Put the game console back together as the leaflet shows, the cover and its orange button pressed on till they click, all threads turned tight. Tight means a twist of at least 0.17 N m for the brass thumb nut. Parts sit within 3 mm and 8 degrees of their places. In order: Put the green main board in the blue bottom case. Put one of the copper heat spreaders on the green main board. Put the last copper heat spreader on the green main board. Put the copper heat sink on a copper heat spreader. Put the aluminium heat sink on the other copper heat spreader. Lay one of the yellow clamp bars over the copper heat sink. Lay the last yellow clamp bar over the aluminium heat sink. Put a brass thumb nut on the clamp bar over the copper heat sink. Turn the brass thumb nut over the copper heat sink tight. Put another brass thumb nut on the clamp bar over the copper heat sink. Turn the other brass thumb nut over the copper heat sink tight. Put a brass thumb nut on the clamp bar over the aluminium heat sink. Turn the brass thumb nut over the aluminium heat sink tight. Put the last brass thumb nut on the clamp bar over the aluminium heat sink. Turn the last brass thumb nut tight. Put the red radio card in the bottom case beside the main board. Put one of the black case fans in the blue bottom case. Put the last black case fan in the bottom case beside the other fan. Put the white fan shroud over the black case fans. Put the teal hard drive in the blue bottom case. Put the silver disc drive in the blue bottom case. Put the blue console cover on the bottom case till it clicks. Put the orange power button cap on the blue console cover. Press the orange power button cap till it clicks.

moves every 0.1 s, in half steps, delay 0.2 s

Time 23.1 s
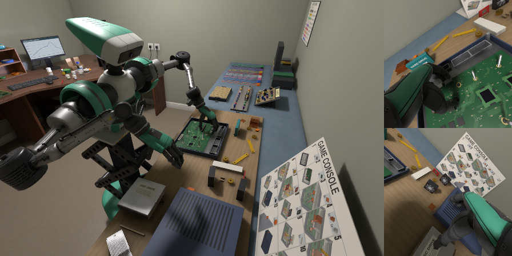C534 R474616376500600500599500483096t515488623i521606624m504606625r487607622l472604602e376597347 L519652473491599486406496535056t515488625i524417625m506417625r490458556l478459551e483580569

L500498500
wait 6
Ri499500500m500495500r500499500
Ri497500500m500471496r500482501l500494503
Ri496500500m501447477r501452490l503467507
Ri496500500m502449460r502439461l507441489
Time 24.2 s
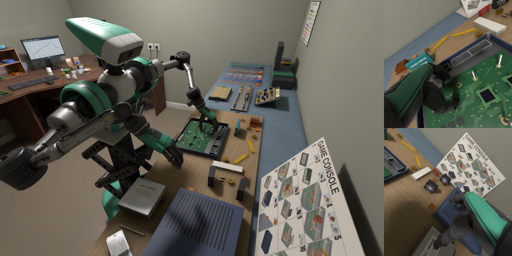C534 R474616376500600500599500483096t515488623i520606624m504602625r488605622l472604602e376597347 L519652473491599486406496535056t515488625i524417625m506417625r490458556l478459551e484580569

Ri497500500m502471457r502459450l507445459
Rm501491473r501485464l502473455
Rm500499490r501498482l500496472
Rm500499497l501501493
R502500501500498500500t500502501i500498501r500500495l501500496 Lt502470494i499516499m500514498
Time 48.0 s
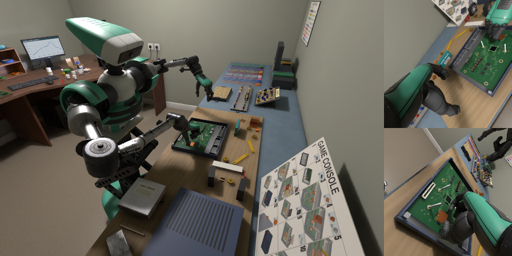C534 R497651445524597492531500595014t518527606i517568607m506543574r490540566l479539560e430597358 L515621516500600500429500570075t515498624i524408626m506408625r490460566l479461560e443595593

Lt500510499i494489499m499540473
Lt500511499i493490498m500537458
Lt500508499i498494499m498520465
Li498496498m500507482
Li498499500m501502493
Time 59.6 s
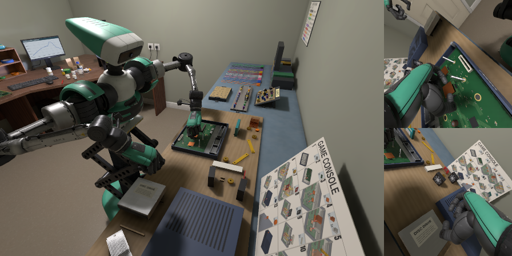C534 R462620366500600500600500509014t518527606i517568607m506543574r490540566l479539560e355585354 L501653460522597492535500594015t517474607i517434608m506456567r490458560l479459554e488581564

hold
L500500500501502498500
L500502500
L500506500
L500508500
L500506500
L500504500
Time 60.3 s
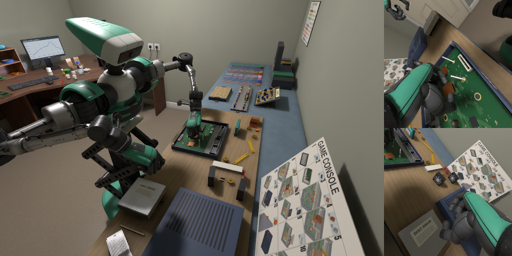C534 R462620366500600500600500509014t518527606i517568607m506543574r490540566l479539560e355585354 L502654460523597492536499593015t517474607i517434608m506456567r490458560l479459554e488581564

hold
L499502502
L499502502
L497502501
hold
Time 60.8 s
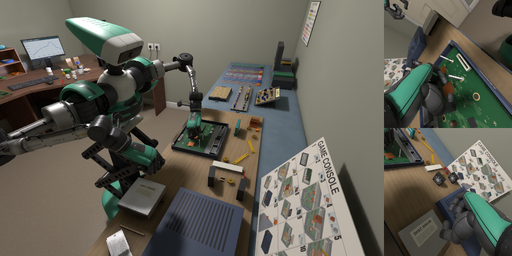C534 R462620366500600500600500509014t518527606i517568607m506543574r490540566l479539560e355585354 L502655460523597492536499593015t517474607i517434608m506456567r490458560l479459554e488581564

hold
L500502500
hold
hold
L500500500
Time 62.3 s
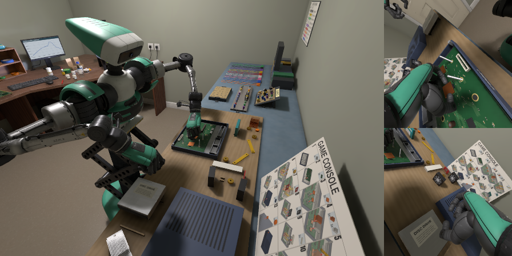C534 R461620366500600500600500509014t518527606i517568607m506543574r490540566l479539560e355585354 L501655460523597492535499594015t517475607i517434608m506456567r490458560l479459554e488581564

L500490500t499504500i499494500m500501503r500500502l500500502
Lt499503499m500501505r500502503
Lm500500505r500502503
Lm500500504r500501503l500500502
hold
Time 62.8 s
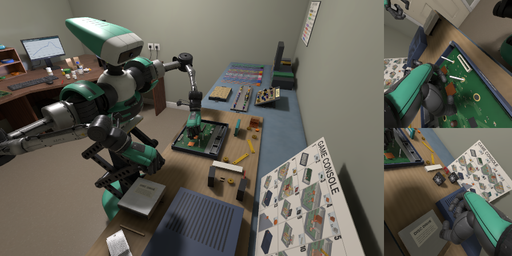C534 R462620366500600500600500509014t518527606i517568607m506543574r490540566l479539560e355585354 L501654460523597492535499594022t516479607i517428608m506457571r490460562l479459556e488581564

L500498500r500500502
L500490493l500501501
L499482483503500499500
L496476475
L497472470504500500500l501500501
L497474473
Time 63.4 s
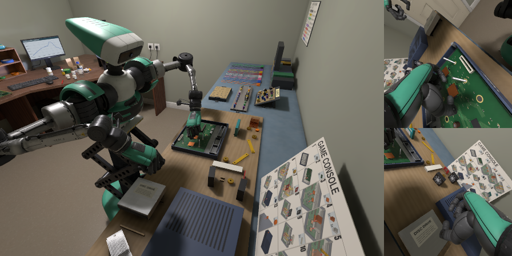C534 R462620366500600500600500509014t518527606i517568607m506543574r490540566l479539560e355585354 L501652458523597493535499594023t516479606i517427608m506457574r490460566l478460558e489580562

L499478478l500501501
L498486487
hold
hold
hold
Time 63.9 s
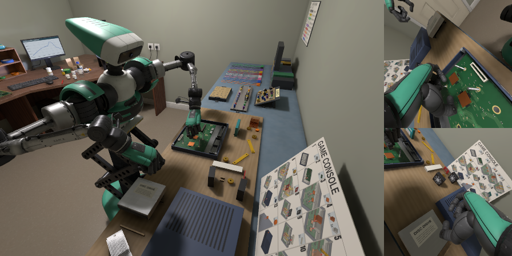C534 R462620366500600500600500509014t518527606i517568607m506543574r490540566l479539560e355585354 L501646452523597495535497594023t516479606i517427608m506457574r490460566l478461560e491577557

Lt500500501i500499502m500500501
Lt501504509i500492511m499499512
Lt503516516i501480517m498486535
Lt500526515i505473513m499463546
Lt499525507i506482505m501443535
Lt498515501i506493500m502454515
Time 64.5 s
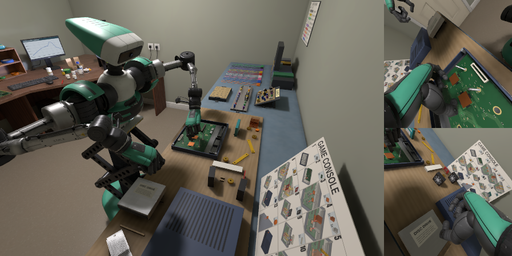C534 R462620366500600500600500509014t518527606i517568607m506543574r490540566l479539560e355585354 L501646452523597495535497594045t518490620i517410624m505450601r490460566l478461560e491577557

Lt498507499i503496499m502473502
Lm500490499
hold
L501494498t500494501i500506501m500505499
L500482493502500501500t500488501i500512501m500512500
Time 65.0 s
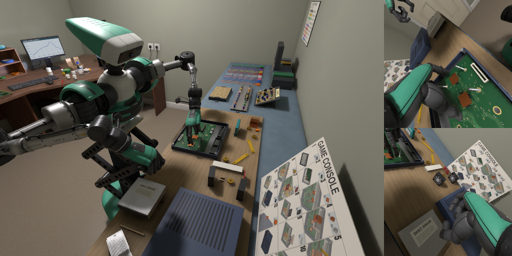C534 R462620366500600500600500509014t518527606i517568607m506543574r490540566l479539560e355585354 L501646452523597495535497594096t515511623i523395624m506394626r490460566l478461560e491577557

L498474480t500485501i500511500m500512500
L496476463504498500500t500489500i500506499m500512500e515476463
L497486447504498500500t500496500m500505500e522476439
L495496434506498501500t500497500i500504500m500505500
L494508436506498501500
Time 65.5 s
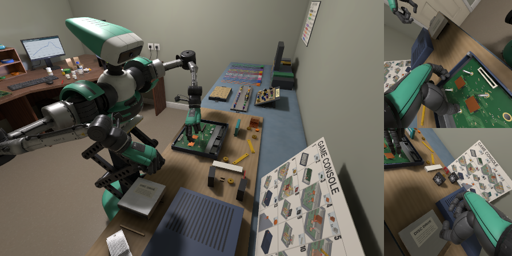C534 R462620366500600500600500509014t518527606i517568607m506543574r490540566l479539560e355585354 L500642448522597497535495594073t515496625i523408626m506408625r490460566l478461560e493575553

L494518443i500503500
L495530462503500499500t500496500i501500500m500502500r500499500
L498534480t499500500i500501500m500501500
L500526493t500497500m500502500
L500512500t500502500i500501500m500499500
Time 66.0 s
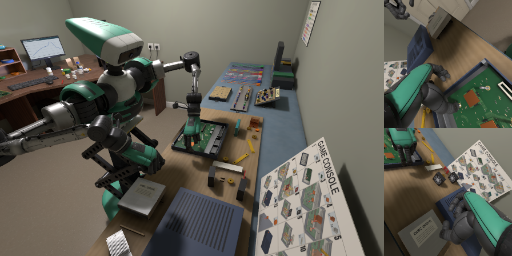C534 R462620365500600500600500509014t518527606i517568607m506543574r490540566l479539560e355586354 L499646433521598502534490594065t515492625i524412626m506413625r490460566l478461560e498573536

Lm500499500
Lt500502500
hold
L500502500
L499506502
L497510501e500498500
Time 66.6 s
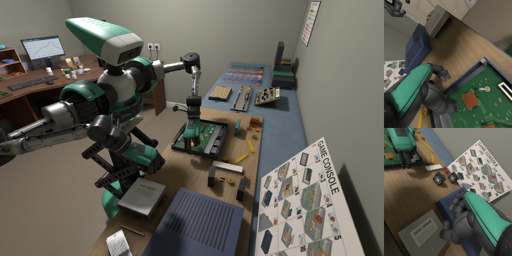C534 R462620366500600500600500509014t518527606i517568607m506543574r490540566l479539560e355586354 L499649433521598502534491594066t515493625i524413626m506413625r490460566l478461560e499575534

L496510502e500498500
L497510501e500500496
L499510502
L497508501
L495506501
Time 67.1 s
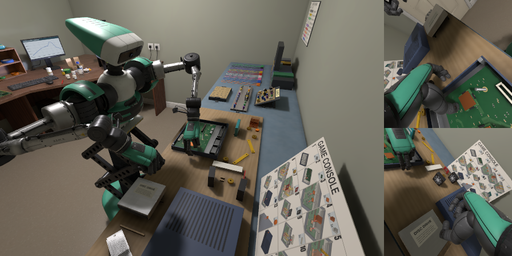C534 R462620366500600500600500509014t518527606i517568607m506543574r490540566l479539560e355585354 L498652433522598502534491594066t515493625i524413626m506413625r490460566l478461560e499575534

L494502503
L494498503
L494498503
hold
L496500502
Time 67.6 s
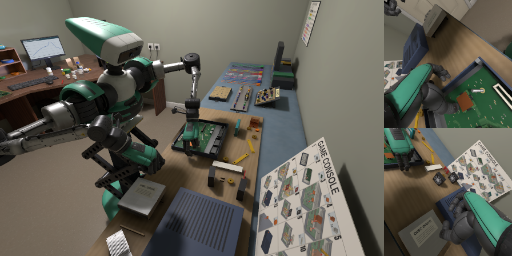C534 R462620366500600500600500509014t518527606i517568607m506543574r490540566l479539560e355585354 L497652434522598502534491594066t515493625i524413626m506413625r490460566l478461560e499575534

L496500502
hold
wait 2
L501496498
L502490497
L502480497
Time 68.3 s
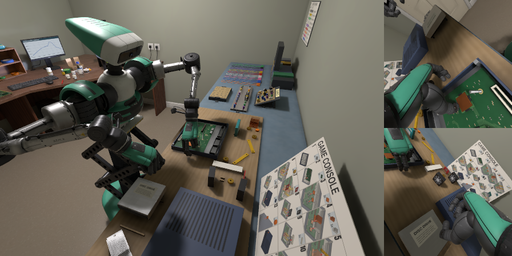C534 R462620366500600500600500509014t518527606i517568607m506543574r490540566l479539560e355585354 L496652434522598502534491594066t515493625i524413626m506413625r490460566l478461560e499575534

L503470499
L504458500499494502500
L509450505499488502500
L525448517499482502500e489472526
L544450531500476504500
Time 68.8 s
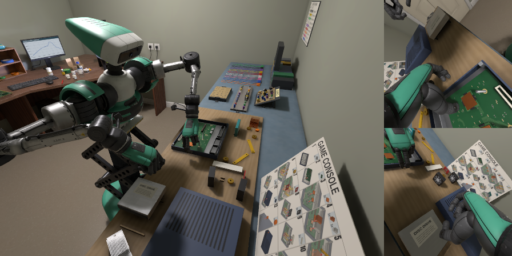C534 R462620366500600500600500509014t518527606i517568607m506543574r490540566l479539560e355585354 L497646434521598502532491594066t515493625i524413626m506413625r490460566l478461560e498573535

L566462546500468504500
L582476558499462506500
L591490563497458505500e483502553
L592496564497456505500e482502545
L591498563497454505500e486500536
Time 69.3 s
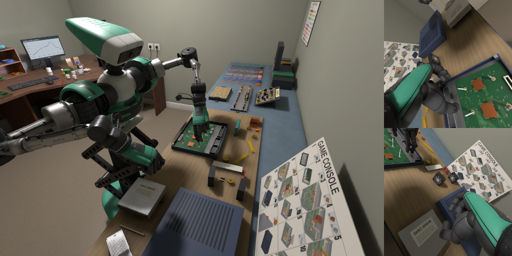C534 R462620365500600500600500509014t518527606i517568607m506543574r490540566l479539560e355585354 L510636443517598506509493599066t515493625i524413626m506413625r490460566l478461560e495570546

L593498562497452505500
L592500564497450505500
L592500564495448504500
L591500563495450504500
L590500565495450504500e496498511
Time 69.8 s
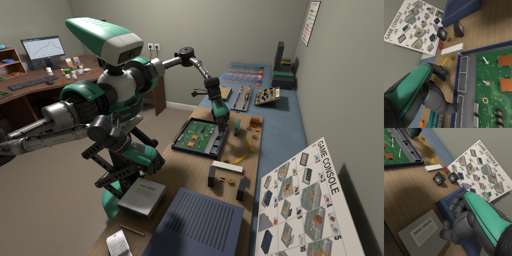C534 R461620366500600500600500509014t518527606i517568607m506543574r490540566l479539560e355586354 L534635459508599508467495594066t515493625i524413626m506413625r490460566l478461560e491571555

L591500566494450503500
L592498564495452501500
L591500563495456501500
L591500563495458501500
L590500565496460500500e509502484
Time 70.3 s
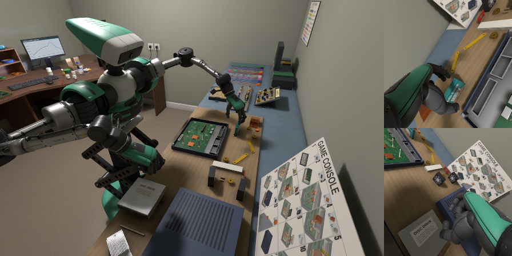C534 R462620366500600500600500509014t518527606i517568607m506543574r490540566l479539560e355586354 L556636475502600505432498573066t515493625i524413626m506413625r490460566l478461560e490572558

L591500563497464498500e510502478
L587504561497472498500e515512474
L580512557497480498500e517518471
L568526547498490499500
L554532534
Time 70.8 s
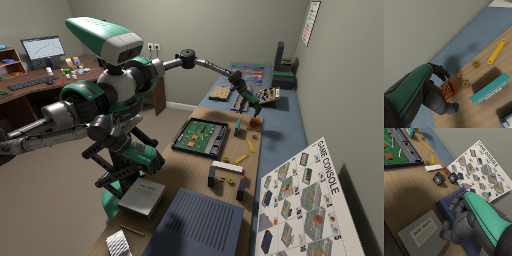C534 R462620366500600500600500509014t518527606i517568607m506543574r490540566l479539560e355585354 L582636493499600500410499543066t515493625i524413626m506413625r490460566l478461560e493574553

L532540521501500498500
L514538508
L504522500
hold
L500500500
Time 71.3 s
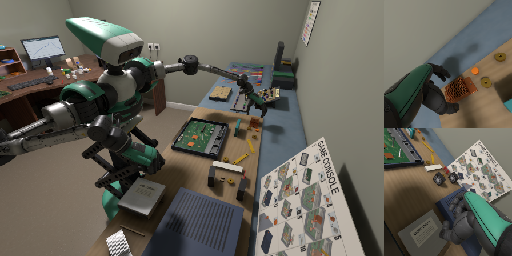C534 R462620366500600500600500509014t518527606i517568607m506543574r490540566l479539560e355585354 L593645501499600499408500538066t515493625i524413626m506413625r490460566l478461560e496581547

hold
hold
L502506497
L506516494501500498500
L503524495
L501528498
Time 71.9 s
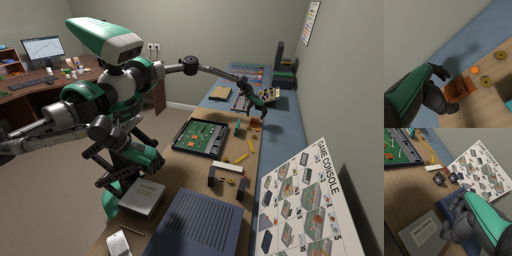C534 R462620366500600500600500509014t518527606i517568607m506543574r490540566l479539560e355585354 L594646501500600499408500538066t515493625i524413626m506413625r490460566l478461560e497582546

L501524498
L500520500t500498500i500502500m500503500
L500510500t500496500i500504500m500505500
L500502500500502500500t500496500i500504500m500505500
Lt500496500i500504500m500505500
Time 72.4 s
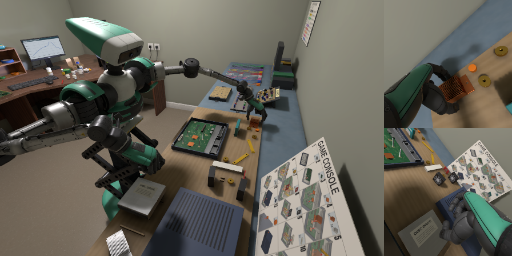C534 R462620366500600500600500509014t518527606i517568607m506543574r490540566l479539560e355585354 L594653500500600500408500538065t515493625i524413626m506413625r490460566l478461560e497585545

L500500500500498500500t500496500i500504500m500505500
Lt500496500i500505500m500505500
Lt500496500i500505500m500505500
Lt500496500i500505500m500501500
Lt500496500i500502500
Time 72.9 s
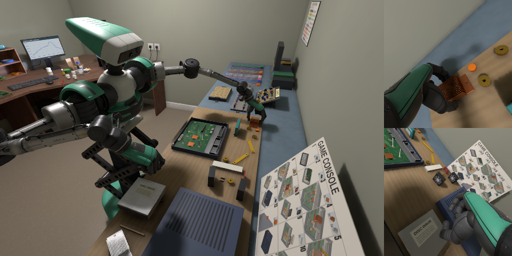C534 R462620366500600500600500509014t518527606i517568607m506543574r490540566l479539560e355585354 L594653500500600500407500538051t515487625i524420626m506421626r490460566l478461560e497585544

Li500502499m500503499
Lt500489498i499506499m500508498r500500498l501499498
Lt501482496i499510498m500511497r500500497
L497494501t501481496i499511498m500511497l501499497
L497490501t501480496i499511498m500512497r500500497
L500480500r500500497l500500498
L501470498500502500500r500500497l500500498
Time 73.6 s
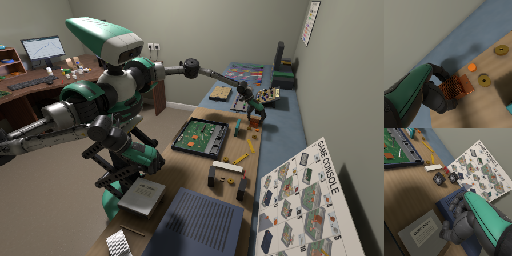C534 R462620366500600500600500509014t518527606i517568607m506543574r490540566l479539560e355585354 L594653500500600500408500538045t515483624i524424625m506423625r490459563l479460557e497585544

L498458499500506500500r500500497l500500498
L496446500500512500500e495478509
L487434495500520500500r500499497l500499498e492470514
L472426488500526500500
L448434478500534500500
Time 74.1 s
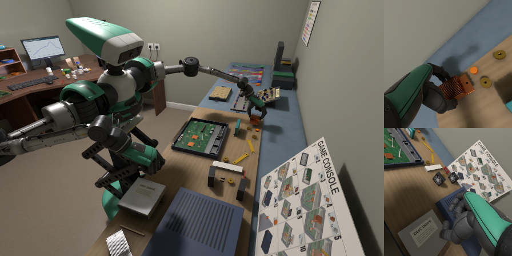C534 R462620366500600500600500509014t518527606i517568607m506543574r490540566l479539560e355585354 L594647500500600500409500541045t515484624i523424625m506424625r491460559l479460554e497582546

L427444471500542500500r499499499l500499498
L410464463501548503500
L402482458501550503500
L398494456499554502500
L398496456499556502500
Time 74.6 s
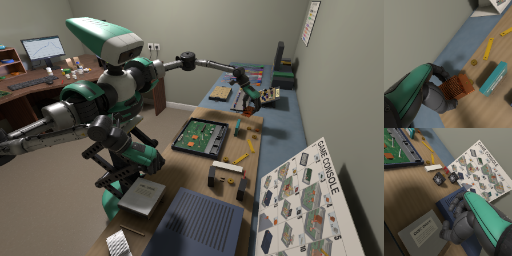C534 R462620366500600500600500509014t518527606i517568607m506543574r490540566l479539560e355585354 L580631494501600500428500569045t515484624i523424625m506424625r490458556l478458551e492577556

L400498457501556503500e489504519
L398500456501556503500e493502512
L398498456501556503500e496502507
L398498456499554502500e497504505
L398498456498552503500e500502500
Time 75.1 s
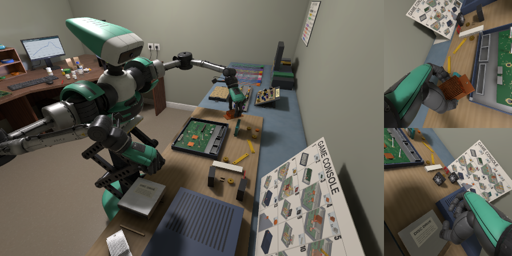C534 R462620366500600500600500509014t518527606i517568607m506543574r490540566l479539560e355586354 L554630483500600501469500595045t515484624i523424625m506424625r490458556l478458551e488579564

L397500458500550504500
L398500456501548503500
L398500456502542501500
L402500458501534503500
L408502459501526503500e507492488
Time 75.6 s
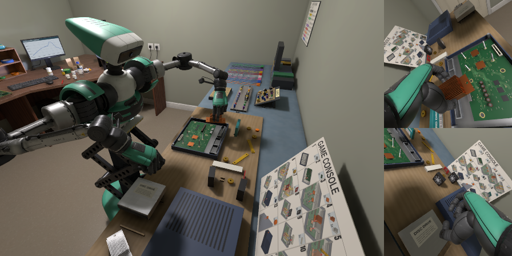C534 R462620366500600500600500509014t518527606i517568607m506543574r490540566l479539560e355585354 L527630472500600500515500599045t515484624i523424625m506424625r490458556l478458551e487579564

L418508466499514502500
L433510472
L453518481
L470522487
L485516494
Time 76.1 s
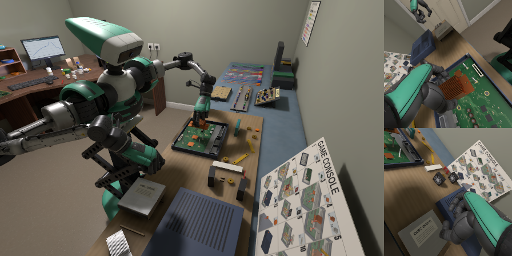C534 R462620365500600500600500509014t518527606i517568607m506543574r490540566l479539560e355585354 L507632463499600501533499594045t515484624i523424625m506424625r490458556l478458551e489579562

hold
hold
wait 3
L501500498
L501504498502502501500
L501508498
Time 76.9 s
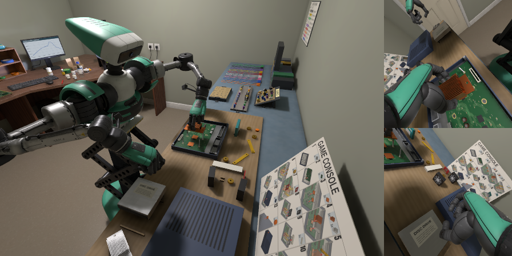C534 R462620366500600500600500509014t518527606i517568607m506543574r490540566l479539560e355585354 L501636460499600501533500594045t515484624i523424625m506424625r490458556l478458551e489580562

L500508500500500500500
L500506500
L499504502
L500504500
L500504500
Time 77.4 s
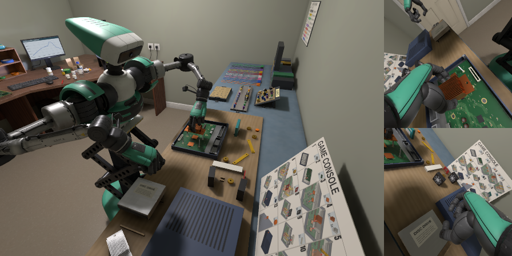C534 R462620366500600500600500509014t518527606i517568607m506543574r490540566l479539560e355585354 L502638460498600501534499594045t515484624i523424625m506424625r490458556l478458551e490580561

L498506499
L497508501
L499510502
L499508502
L500508500
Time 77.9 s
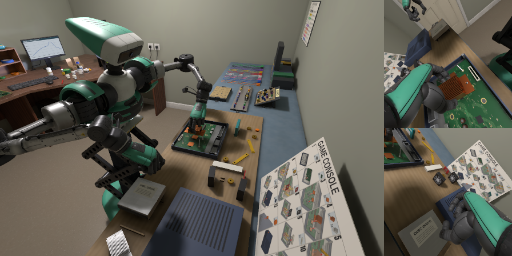C534 R462620366500600500600500509014t518527606i517568607m506543574r490540566l479539560e355585354 L501640460498600501534500594045t515484624i523424625m506424625r490458556l478458551e490581561

L500508500
L500510500
L499510502
L499510502
L499508502
